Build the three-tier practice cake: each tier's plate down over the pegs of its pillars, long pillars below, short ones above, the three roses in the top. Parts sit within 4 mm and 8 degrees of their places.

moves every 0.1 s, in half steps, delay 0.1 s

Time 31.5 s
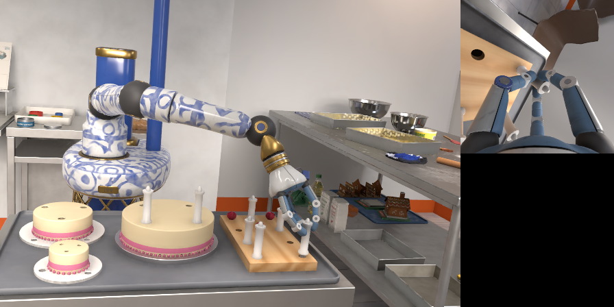C512 R551591508548578459518445418013t500489646i509505647m480511647e444535558

R468414517
R444422529500504500500e438444489
R423442538502508502500e420442490
R410464544502508502500e414440495
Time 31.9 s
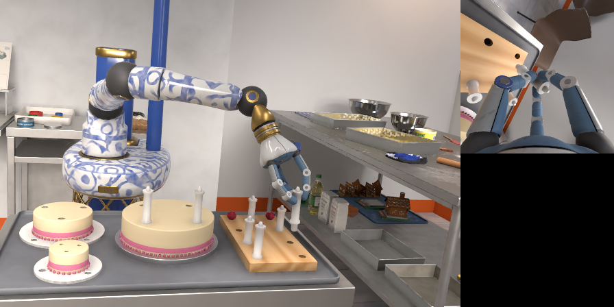C512 R542577513547577458517445418013t500489646i509505647m480511647e435526557

R402480548502506502500e409446500
R400488550503506504500e410452506
R400490550503508504500e415456511
R402490550502508502500
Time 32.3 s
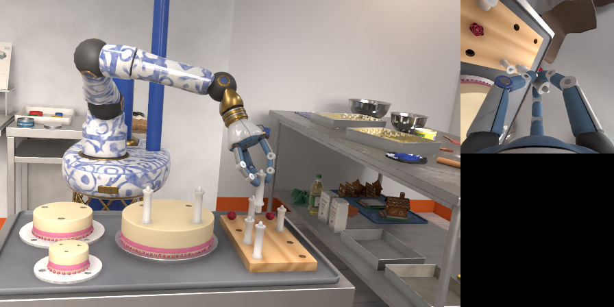C512 R521572523544578456513446417013t500489646i509505647m480511647e416514557

R402492548502506502500
R402494548505508503500e419464527
R402496550505508503500e422470530
R402504550503508504500e420474533
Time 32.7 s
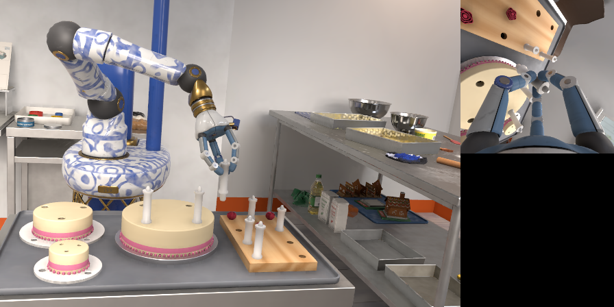C512 R500570534541579454508447416013t500489646i509505647m480511647e397505562

R410514544503508504500e430484531
R436526532
R464532518
R487522508
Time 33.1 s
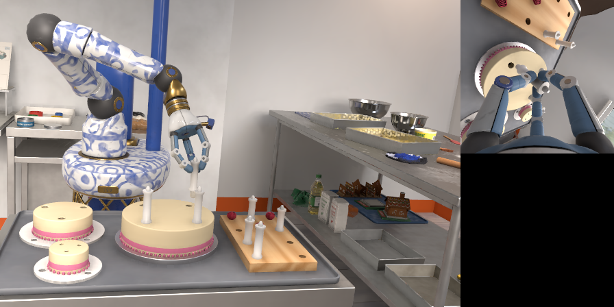C512 R483575543538580453506447415013t500489646i509505647m480511647e382501568

R496508503
hold
hold
R500504502498500500500
R500506502496500499500
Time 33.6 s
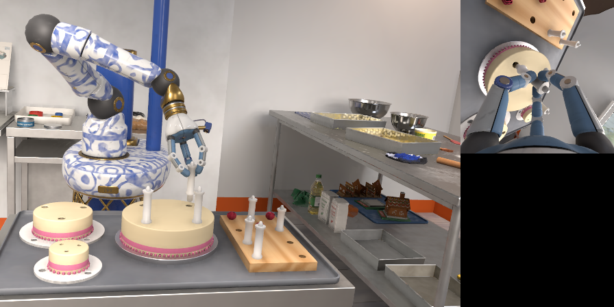C512 R483576543538580453506448415013t500489646i509505647m480511647e382501568

R498508502496500499500
R499510504496500501500
R500508502496500501500
R500508500
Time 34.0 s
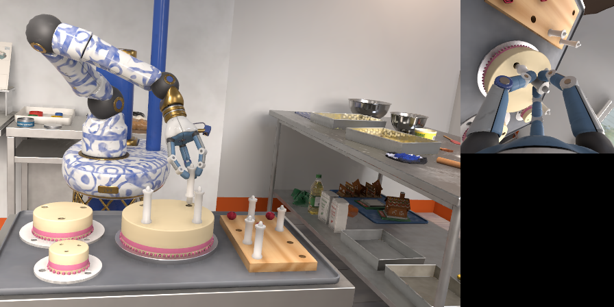C512 R483578544538578451506445417013t500489646i509505647m480511647e383501567

R498510500
R498512500
R500516502
R500518502
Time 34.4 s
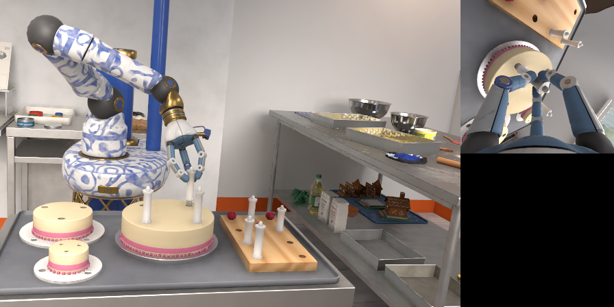C512 R482580543538578450506445417013t500489646i509505647m480511647e383502567

R500518500e504514489
R500516500e502514490
hold
R500502500
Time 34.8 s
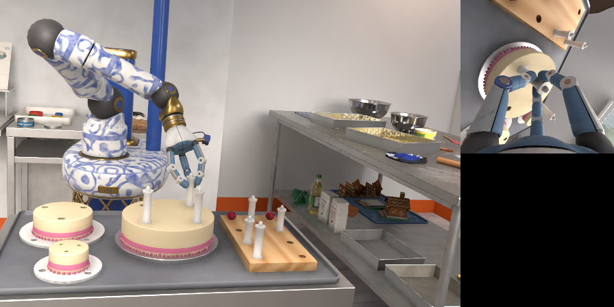C512 R483584544538578450506444417013t500489646i509505647m480511647e384505565

hold
hold
Rt500493500i505503500m492505500
Rt500490500i507504500m493504499
Rt500489499i507504499m493504498
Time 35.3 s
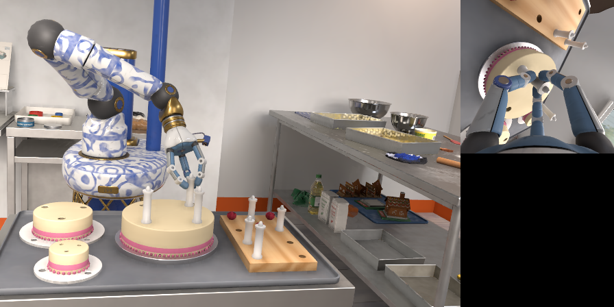C512 R483584544538578450506444417018t500487646i511506646m478513647e384505565

Rt500497500i503502500m491505499
Rt500503501i500500501m493504501
Rt500505501i498499501m496502501
Ri498499500
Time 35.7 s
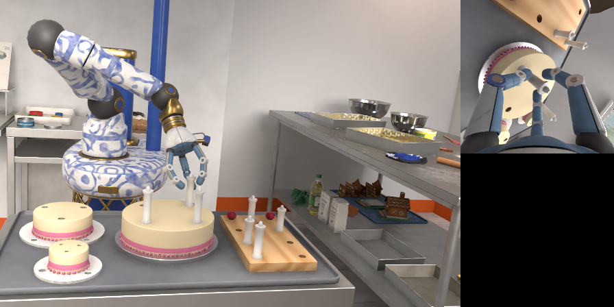C512 R483584544538578451506445417031t500483647i515508647m469518646e384505565

hold
hold
R499494508
R499484516
R493472521
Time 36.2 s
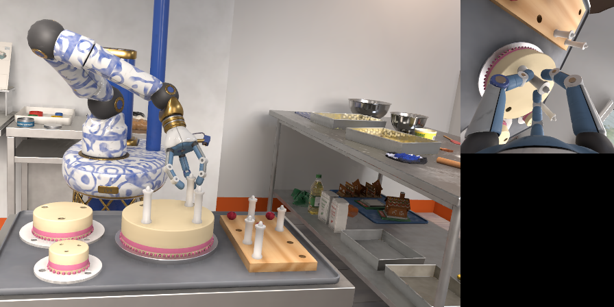C512 R483584544538578451506445417029t500484647i514508647m469518646e384504565

R495464517
R524474486500506500500e522492499
R560490454502514500500e563508474
R578500439502518500500e584516467
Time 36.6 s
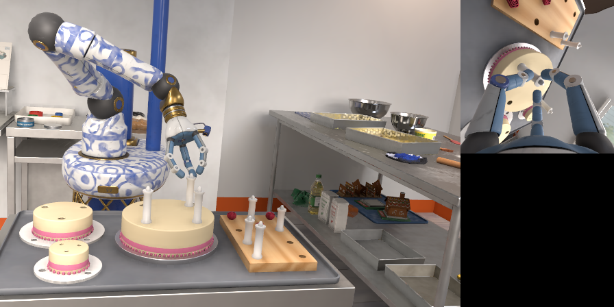C512 R486577544537578449503445417029t500484647i514508647m469518646e389501565

R577500437500518498500e585518473
R575502438500518498500e583524475
R577504437500516498500e584530479
R579506437500518498500e586534483
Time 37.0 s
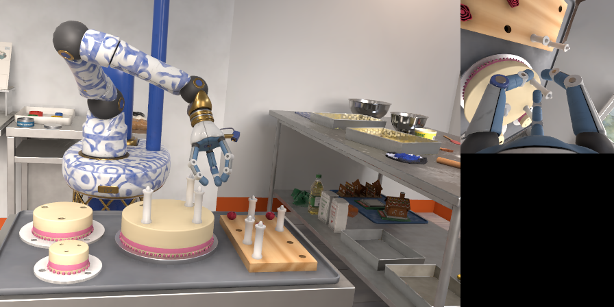C512 R502578530530579446491446416029t500484647i514508647m469518646e408507560

R577508437500518498500e587538487
R571514438500516498500e584542491
R564522442500512498500e576544494
R546528454498506498500e554538496
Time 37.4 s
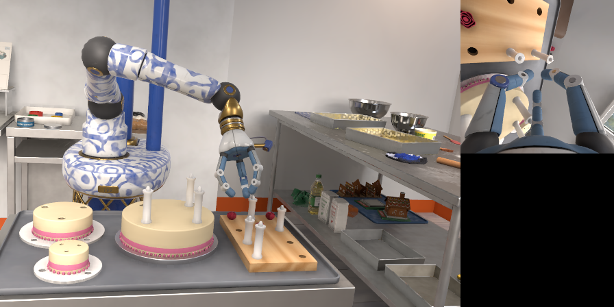C512 R516580518524579444481447417029t500484647i514508647m469518646e422513558

R526526472e530530495
R510516486
hold
hold
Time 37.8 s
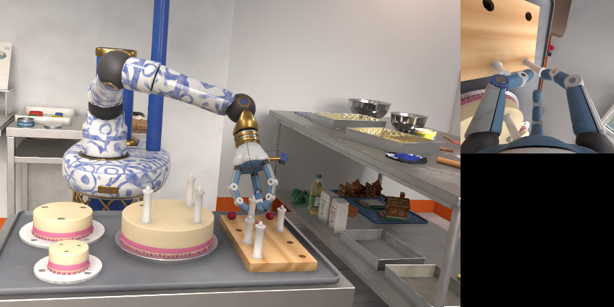C512 R523585511523579443479447418029t500484647i514508647m469518646e430520557

hold
R504514485500502500500
R508528472
R510534472
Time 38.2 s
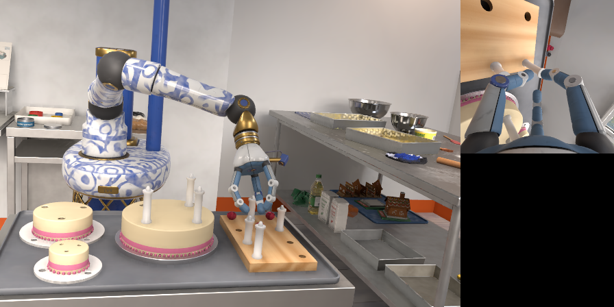C512 R524587509523579442478447418029t500484647i514508647m469518646e432522557

R508532476
R509528480
R505522483
R500518484
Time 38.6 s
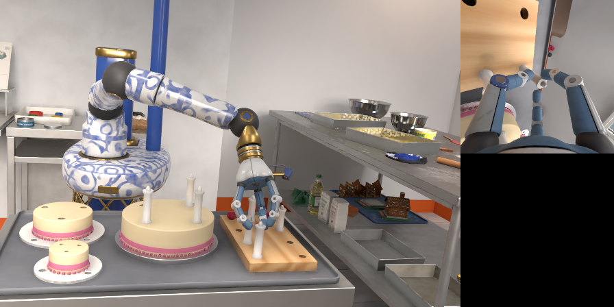C512 R526594504522579442478446418029t500484647i514508647m469518646e434527556

R496514486
R496508490
hold
hold
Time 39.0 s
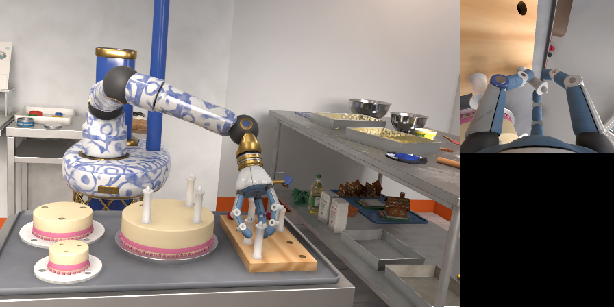C512 R525596501523579442478446418029t500484647i514508647m469518646e434528555

hold
Rt500506500i495497500m508496501
hold
Rm509495501
Rm508495500
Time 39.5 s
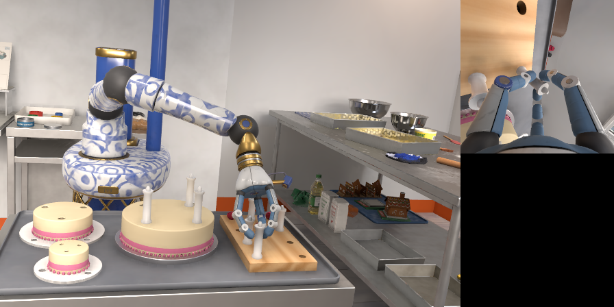C512 R525596501523578442478446418017t500490647i509505647m476514647e434528555

Rm506496499
Rm507496498
Rm509495497
Ri498500499m511493495
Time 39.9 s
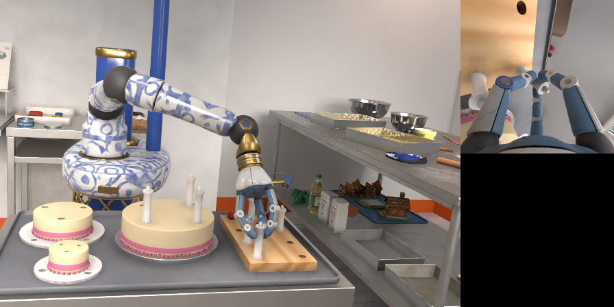C512 R525596501523578442478446418014t500490647i509505647m479512648e434528555

Rt500502499m512492494
Rt500503498i496501499m513491493
Rt500504498i495502499m513491493
hold
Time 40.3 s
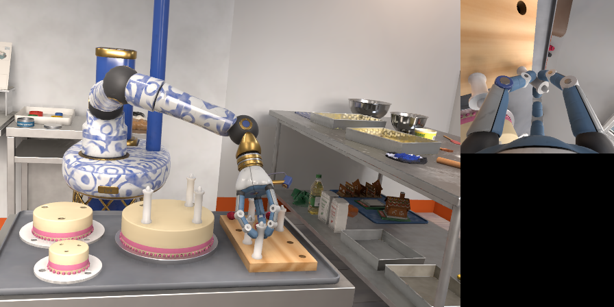C512 R525596501523579442478446418013t500489647i510504647m481511647e434528555

R498496500
R500476500
R500448500
R498420500e491466507
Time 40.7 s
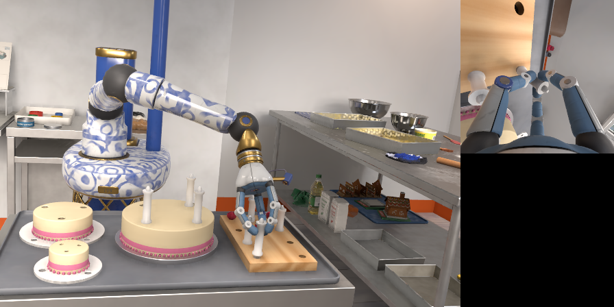C512 R525591501523578442478446418013t500489647i509505647m481511647e434526556

R494400503e487458510
R487392506e484450515
R479392511e478448516
R466398515500502502500
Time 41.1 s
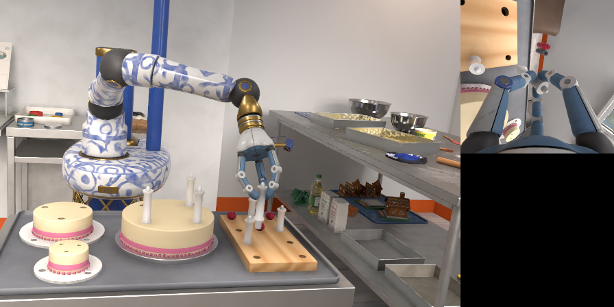C512 R522568503523578442478446418013t500489647i509505647m481511647e430515559

R451410522500506502500
R430436533500510502500
R413462542500512502500
R404490545502514502500e420458517
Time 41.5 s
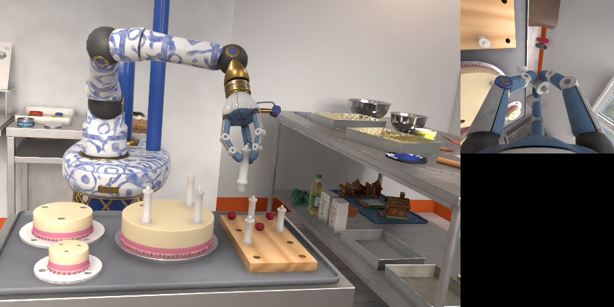C512 R511554509519579441474446420013t500489647i509505647m481511647e421506562

R402510548502514502500e418468517
R400518546502512502500
R400518548502512502500
R400518548504514501500
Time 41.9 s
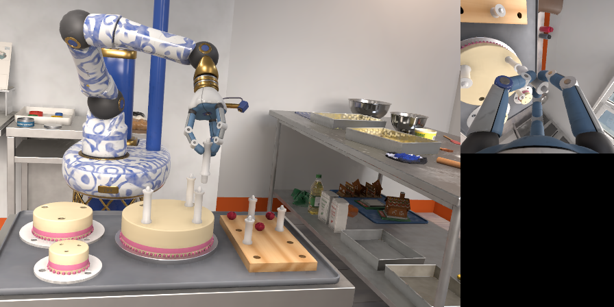C512 R487556520513579440467446423013t500489647i509505647m481511647e399495569

R402520548505514503500e426480532
R402526546505514503500e430488531
R404534545502514502500e434490532
R415550541502512502500
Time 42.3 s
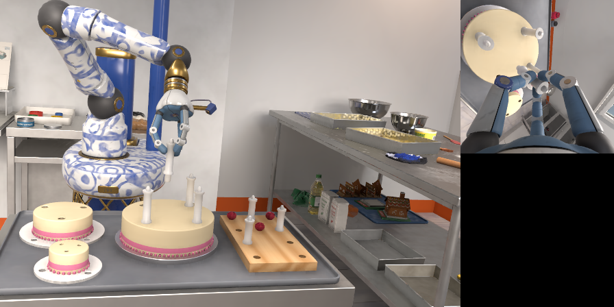C512 R468561529507580440461447425013t500489647i509505647m481511647e387492574

R430564533502508502500
R457564521
R481552511
R494530503
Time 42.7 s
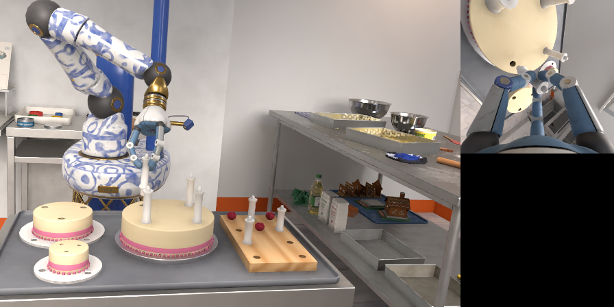C512 R456573536505580440457447426013t500489647i509505647m481511647e378492578

hold
hold
hold
R500502500502500498500
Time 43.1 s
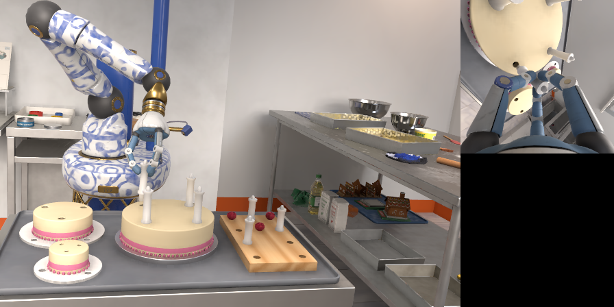C512 R455576536504580440458447426013t500489647i509505647m481511647e378493577

R500506500503500493500
R500508500503500493500e485514494
R498506502503500493500e485514494
R498506500e490508498
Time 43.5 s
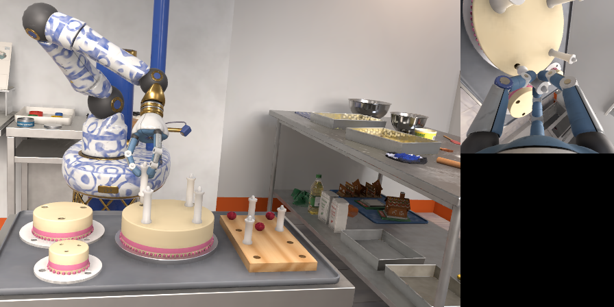C512 R455577536508581442455451425013t500489647i509505647m481511647e376495576

R498508500e499506496
R500512502
R500514500
R500514500
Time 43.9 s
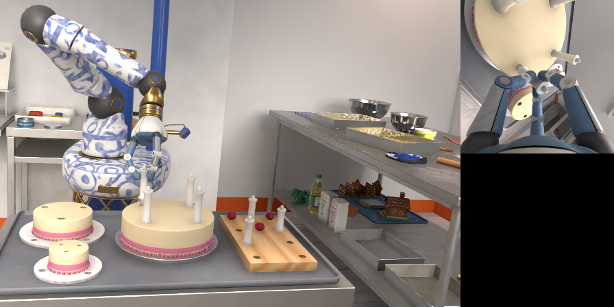C512 R455580536508581442455451425013t500489647i509505647m481511647e376496575

R500516500
R500518500
R500516500
R500510502
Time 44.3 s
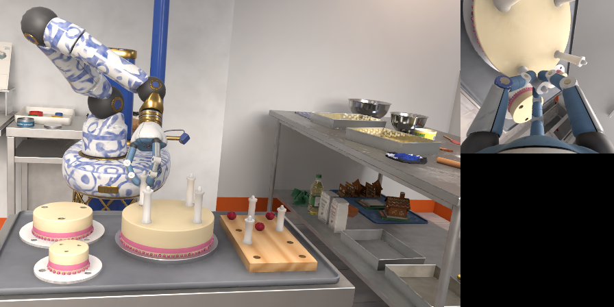C512 R455584536508581442455451425013t500489647i509505647m481511647e377497573

hold
hold
hold
Rt500491500i505503500m492505500
Rt500492498i507504499m493504498
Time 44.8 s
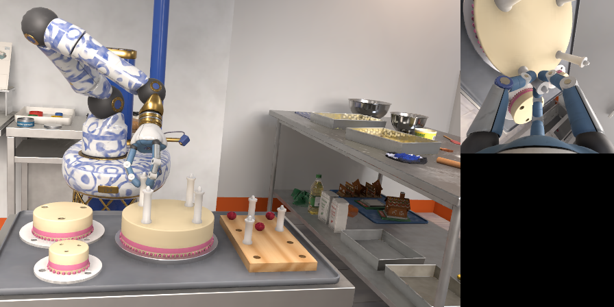C512 R455584536508581442455451425013t500489647i509505647m481511647e377497573

Rt500491498
Rt500497500i503502501m491505500
Rt500502501i500500501m493504501
hold
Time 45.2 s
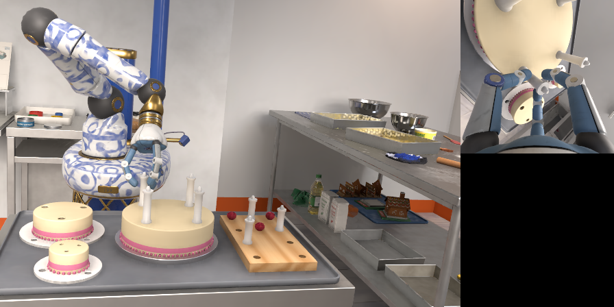C512 R455584536508581442455451425029t500480645i515509646m474516645e377497573

Rt500503501i498499500m498501501
Rt500502501
hold
Rm500499500
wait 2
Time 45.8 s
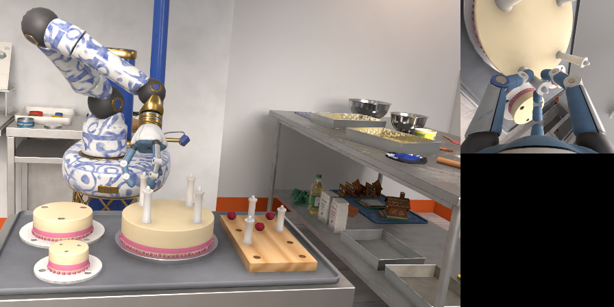C512 R455584536508581442455451425029t500485647i513508647m469518646e377497573

R505492505t500490500i509505500m509495500
R506482511t500484499i514508499m504498500
R497472519t500481500i517510500m498502500
R483466523502502500500t500482500i517510500m490506500e476486528
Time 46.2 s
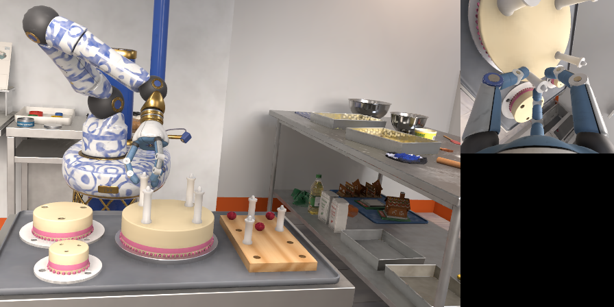C512 R456580538508581442455451425045t500470647i525514646m472516647e377495575

R461480508508508499500t500482500i517510500m486508500e457500525
R444500489516514498500t500482500i517510500m484509500e446514518
R440512479524518498500t500482500i516509500m484509500e447522512
R440514479528520498500t500482500i516509500m484509500e455526509
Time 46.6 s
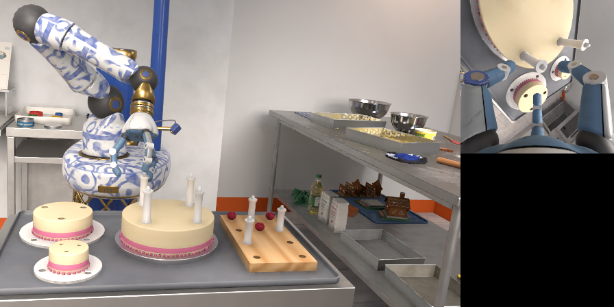C512 R445579538505587451447461425089t500447647i545526647m455526647e366497580

R436514478530522497500t500483500i516509500m484509500e455528509
R427516475530524497500t500483499i516509499m484509499e455530511
R423518472530524497500t500482499i516509499m484509499e459534508
R423518472530524497500t500489500e464534506
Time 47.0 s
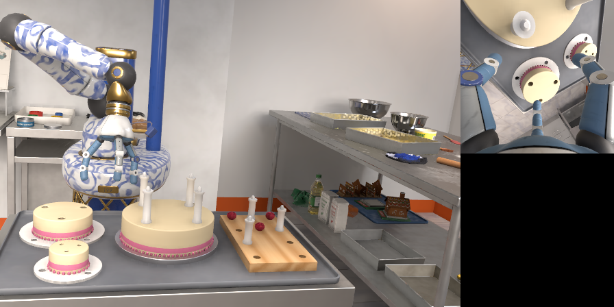C512 R431583534501595469435477427129t500427647i562536647m438536647e359502582

R429518475530522497500e474532500
R436518478528522500500t500498500e481530495
R444518478526522500500t500499500
R448518480524520498500
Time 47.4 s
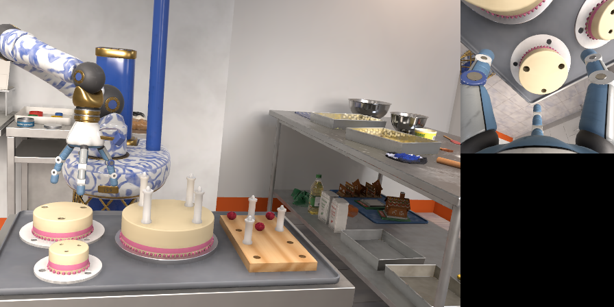C512 R414587529500600493422496438142t500418647i571541646m429541646e351511581

R455522485514512500500
R464524487504504501500
R479516493
hold
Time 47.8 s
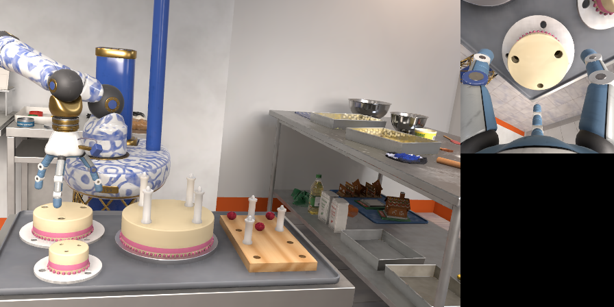C512 R406592526500600500419500442142t500418647i571541646m429541646e349515581

hold
hold
hold
R500520502
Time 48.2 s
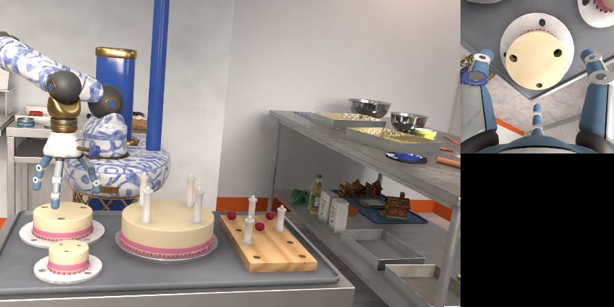C512 R406592526500600500419500442142t500418647i571541646m429541646e349515581

R500542502
R500546500
R500542500498500498500
R500536502
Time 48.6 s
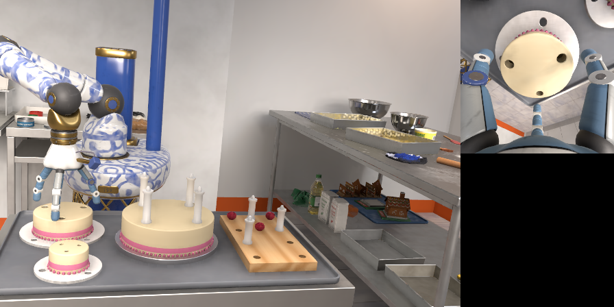C512 R406601527500600500419500442142t500418647i571541646m429541646e348518580

R500530502
R500518500
hold
hold
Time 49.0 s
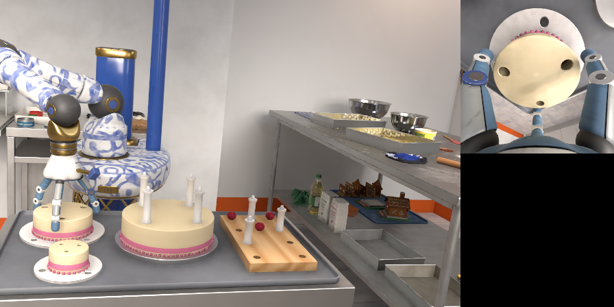C512 R406606527500600499419500442142t500418647i571541646m429541646e348520579

hold
Rt500505500i495497501m505497501
hold
Rt500504500i495498500m505497500
Rt500503500i497498500m504498500
Rt500503500i497498500m503498500
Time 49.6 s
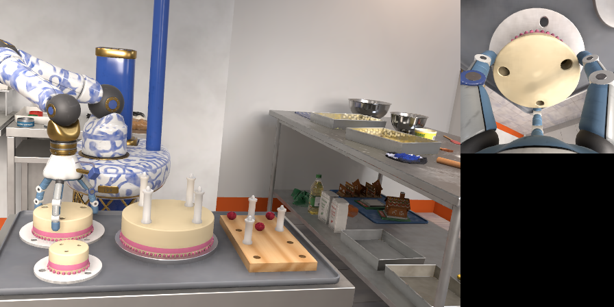C512 R406606527500600499419500442133t500424647i564537647m436537647e348520579

Rt500503500i497498500m504498500
Rt500499500i500500499m501500500
Rt500504502i494497502m506496502
Rt500509502i488493503m512492503
Rt500513502i484491503m516490503
R500488500t500512502
R500464500i485491503e501490506
R502436500m516491503e502478512
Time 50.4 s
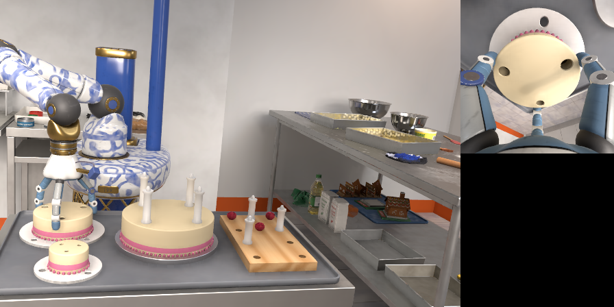C512 R406605527500600499419500442130t500426647i563537647m437536647e348520579

R504408501e507462517
R510396502
R519394503
R529398504
